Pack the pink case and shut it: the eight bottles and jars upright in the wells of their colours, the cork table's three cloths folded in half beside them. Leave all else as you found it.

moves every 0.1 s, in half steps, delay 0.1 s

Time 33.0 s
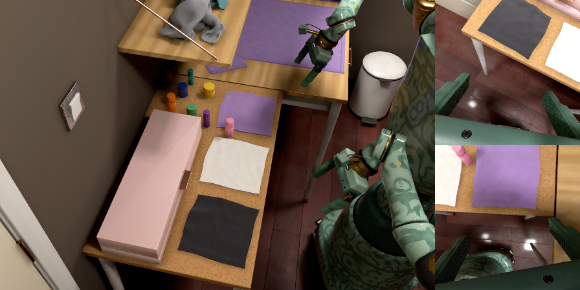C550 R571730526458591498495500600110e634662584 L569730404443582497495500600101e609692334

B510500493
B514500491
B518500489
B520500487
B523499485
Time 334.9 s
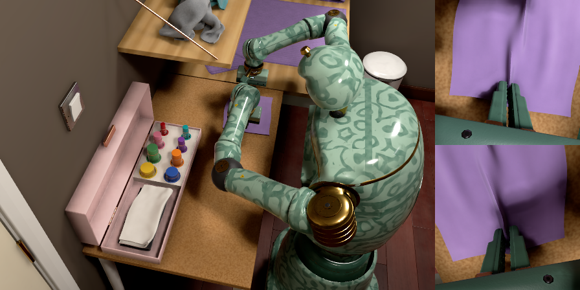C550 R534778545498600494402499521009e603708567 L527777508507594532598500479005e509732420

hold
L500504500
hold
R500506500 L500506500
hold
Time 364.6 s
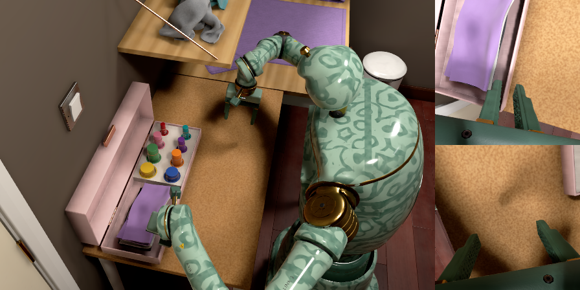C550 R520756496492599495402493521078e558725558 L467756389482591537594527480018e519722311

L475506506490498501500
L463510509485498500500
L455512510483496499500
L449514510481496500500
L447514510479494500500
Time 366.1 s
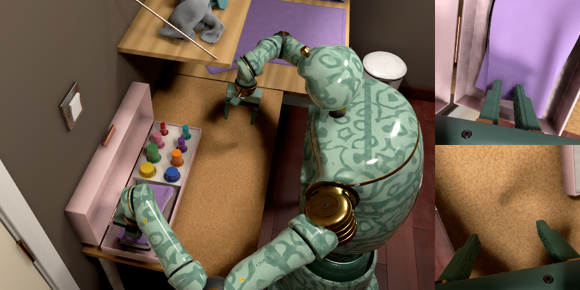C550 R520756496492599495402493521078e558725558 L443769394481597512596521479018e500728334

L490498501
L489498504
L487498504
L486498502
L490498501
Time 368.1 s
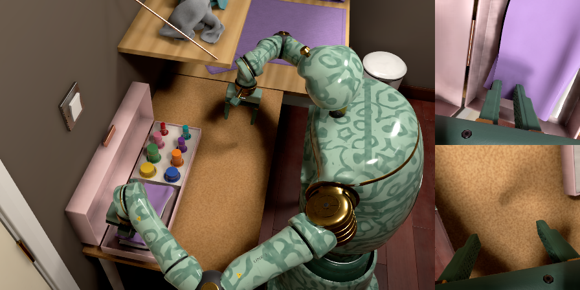C550 R520756496492599495402493521078e558725558 L438769395481597512596521479018e498728337

hold
hold
hold
hold
hold
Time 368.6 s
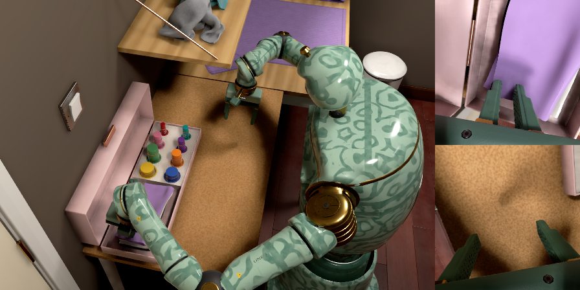C550 R520756496492599495402493521078e558725558 L438769395481597512596521479018e498728337

hold
hold
hold
hold
hold
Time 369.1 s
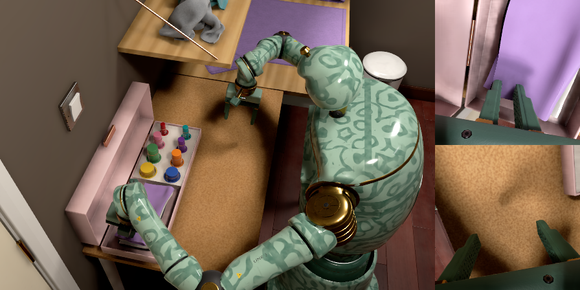C550 R520756496492599495402493521078e558725558 L438769395481597512596521479018e498728337

hold
hold
hold
hold
hold
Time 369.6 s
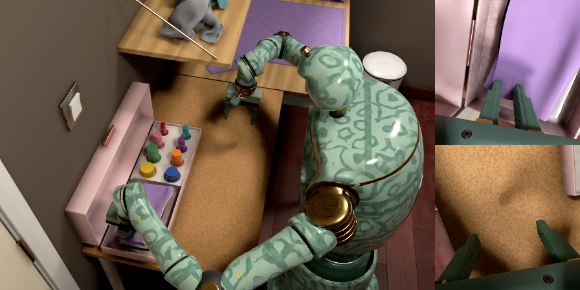C550 R520756496492599495402493521078e558725558 L438769395481597512596521479018e498728337

hold
hold
hold
hold
hold
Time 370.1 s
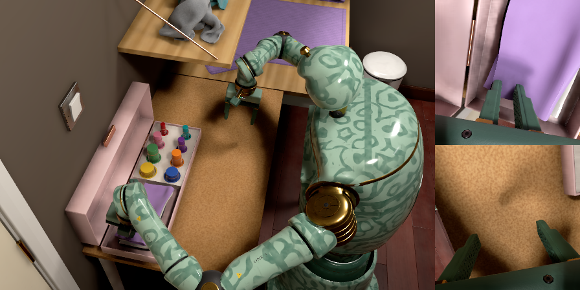C550 R520756496492599495402493521078e558725558 L438769395481597512596521479018e498728337

hold
hold
hold
hold
hold
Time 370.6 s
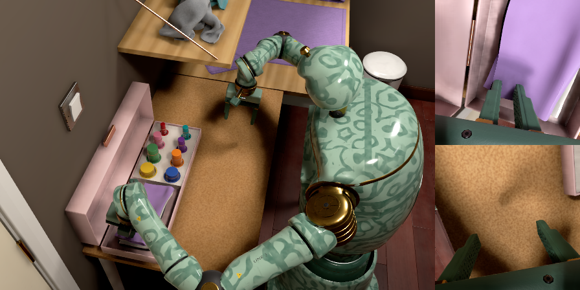C550 R520756496492599495402493521078e558725558 L438769395481597512596521479018e498728337

hold
hold
hold
hold
hold
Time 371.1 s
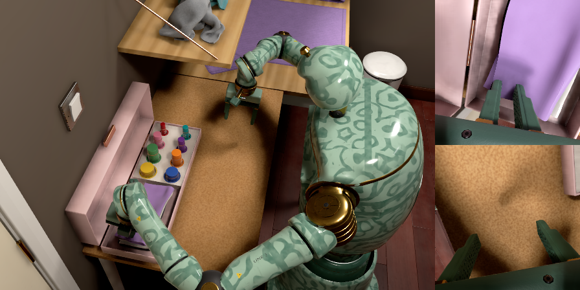C550 R520756496492599495402493521078e558725558 L438769395481597512596521479018e498728337

hold
hold
hold
hold
hold
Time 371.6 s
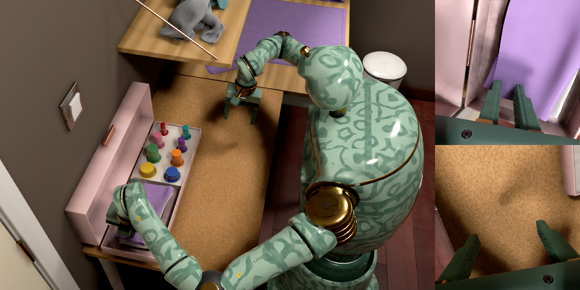C550 R520756496492599495402493521078e558725558 L438769395481597512596521479018e498728337

hold
hold
hold
hold
L504478499
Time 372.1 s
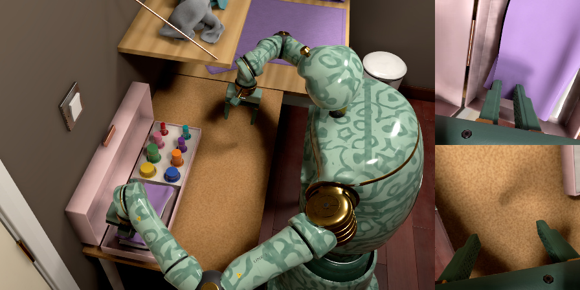C550 R520756496492599495402493521078e558725558 L438769395481597512596521479018e498728337

L508458500500498500505
L514446506503492501500
L523446514507484502505
L529452518509478503500
L532462522511474503506
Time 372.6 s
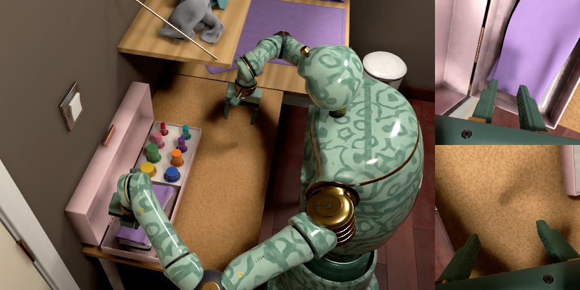C550 R520756496492600495402493521078e558725558 L443757397478597514597524491028e498722335

L534466523511472503500
L532466523511472503506
L532466523513472502500
L532466523513472502506
L531466524511472503500
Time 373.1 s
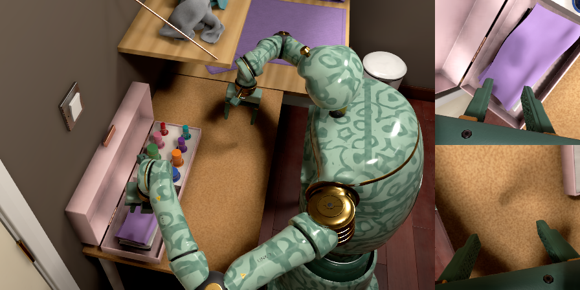C550 R520756496492600495402493521078e558725558 L451749403472594517595526516046e499718332

L527464525511472503506
L521466527513472502500
L515468529513472502505
L508468531513472502500
L502468533513472502506
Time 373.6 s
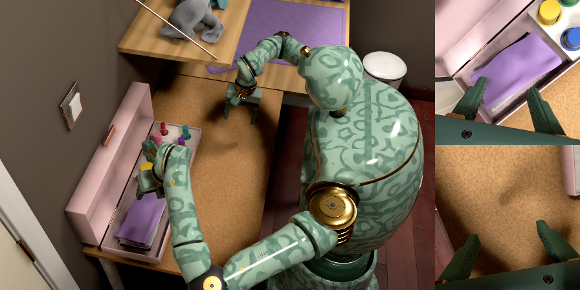C550 R520756496492600495402493521078e558725558 L456739411464591519585524546057e496711335

L496470535513472502500
L490470536513472500505
L489470537513472500500
L488470537513472502505
L490470535513474502500
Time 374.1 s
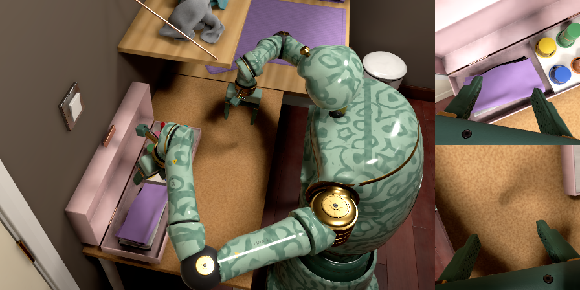C550 R520756496492600495402493521078e558725558 L454732420459589519571519568073e493707342

L490470535513474502505
L488468537513472502500
L488470537513472502505
L488470535513472502500
L488470535513472502506
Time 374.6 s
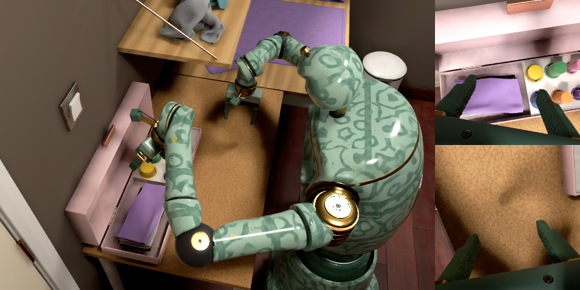C550 R520756496492600495402493521078e558725558 L451724430453586518551510585083e490700351

L484470536513472502500
L476472539513472502500
L456478541509476503500e493494559
L440486542508482504503
L436496537504486505500
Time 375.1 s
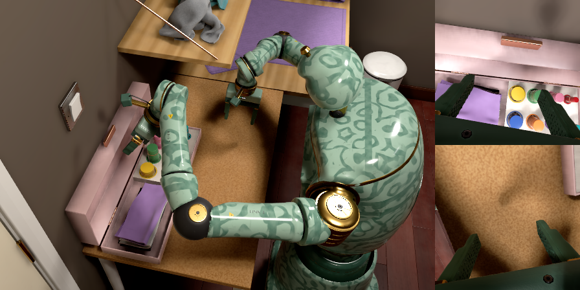C550 R520756496492600495402493521078e558725558 L443718440448584514529502596092e489694364

L444498528502490506500
L456498520502494506500
L467498515501496504500
L481500508
hold
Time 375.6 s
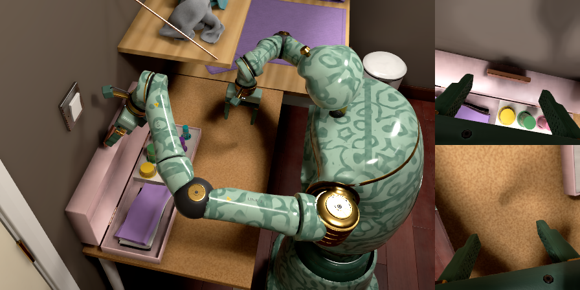C550 R520756496492600495402493521078e558725558 L430718447445582511521500598092e488695377

L499498498
hold
hold
hold
hold
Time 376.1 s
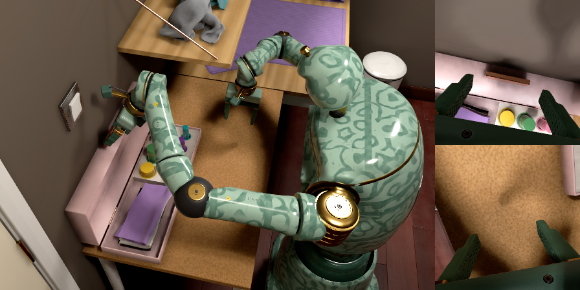C550 R520756496492599495402493521078e558725558 L430718447444582512521500598092e488696378

hold
hold
hold
hold
hold
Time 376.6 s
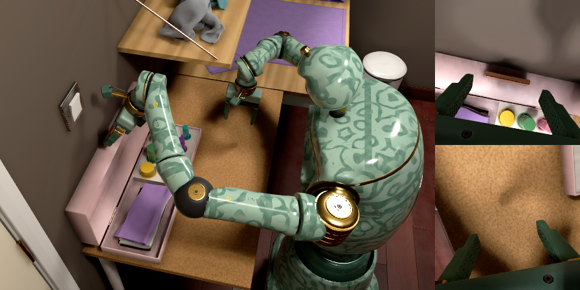C550 R520756496492599495402493521078e558725558 L430718447444582512521500598092e488696378

hold
hold
hold
hold
hold
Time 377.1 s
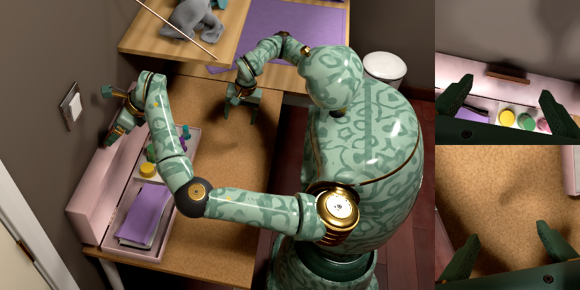C550 R520756496492599495402493521078e558725558 L430718447444582512521500598092e488696378

hold
hold
hold
hold
hold
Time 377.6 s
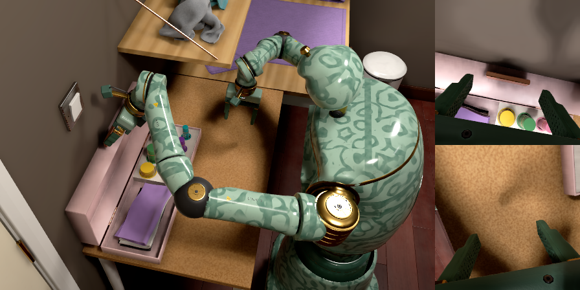C550 R520756496492599495402493521078e558725558 L430718447444582512521500598092e488696378

hold
hold
hold
hold
hold
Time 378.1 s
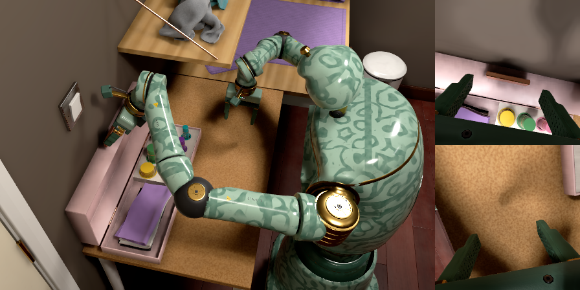C550 R520756496492599495402493521078e558725558 L430718447444582512521500598092e488696378

hold
hold
hold
hold
hold
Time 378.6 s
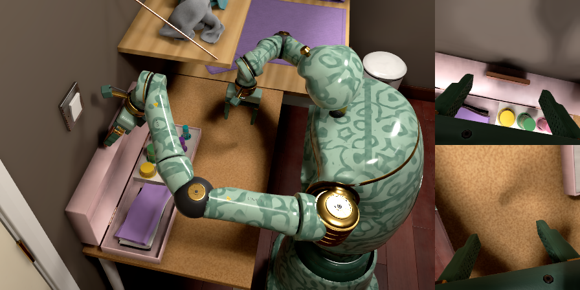C550 R520756496492599495402493521078e558725558 L430718447444582512521500598092e488696378

hold
hold
hold
hold
hold
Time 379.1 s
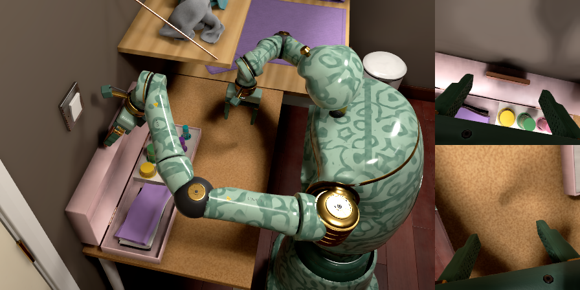C550 R520756496492599495402493521078e558725558 L430718447444582512521500598092e488696378

hold
hold
hold
hold
hold
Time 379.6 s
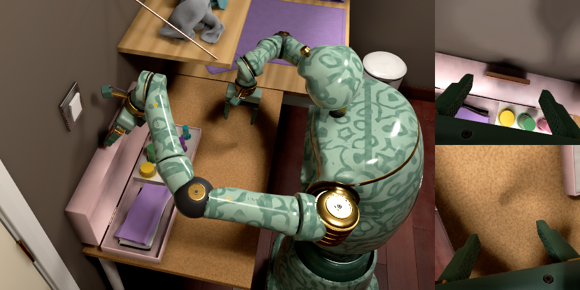C550 R520756496492599495402493521078e558725558 L430718447444582512521500598092e488696378

hold
hold
hold
hold
hold
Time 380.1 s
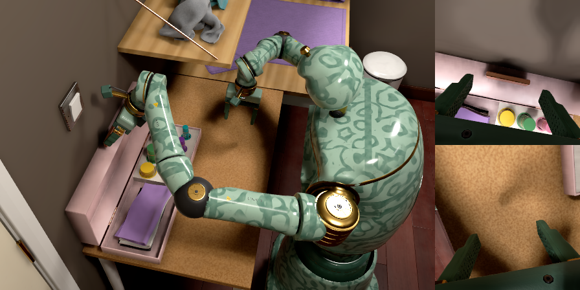C550 R520756496492599495402493521078e558725558 L430718447444582512521500598092e488696378

hold
hold
hold
hold
hold
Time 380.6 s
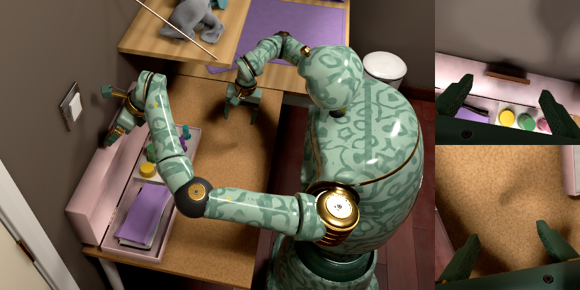C550 R520756496492599495402493521078e558725558 L430718447444582512521500598092e488696378

hold
hold
hold
hold
hold
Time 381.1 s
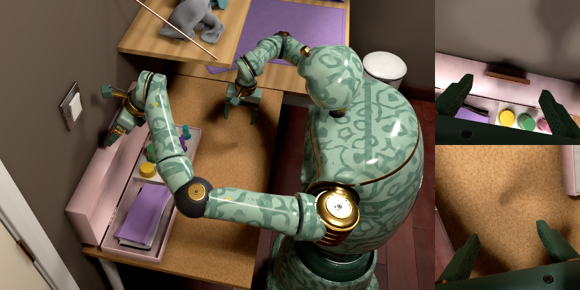C550 R520756496492599495402493521078e558725558 L430718447444582512521500598092e488696378

hold
hold
hold
L496506501
L490512503501500502496
L487518504
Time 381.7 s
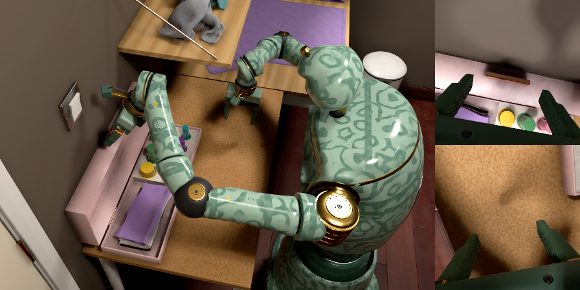C550 R520756496492599495402493521078e558725558 L429718447444582512521500598092e488696378

L484522503
L484522503
L486518502500500500496
L490514503
L492510500
